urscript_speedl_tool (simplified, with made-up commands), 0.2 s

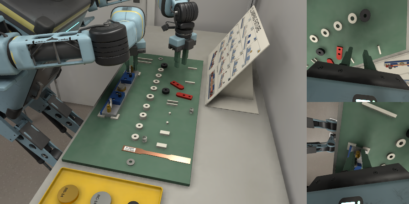R -77 520 919, 0 100 0, 95 0 31, 21. L 127 492 919, 0 100 -1, 75 0 66, 32. Base. Camera 1385, 2 61 80, 100 -3 0

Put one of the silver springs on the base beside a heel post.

right: speedl(in_tool([0.000, 0.000, -0.039, 0.00, 0.00, 0.00]), a=5)
right: rq_move(207)
left: speedl(in_tool([0.000, 0.000, 0.000, 0.00, 0.00, 0.00]), a=5)
left: rq_move(181)
set_base([0.000, 0.000, 0.00])
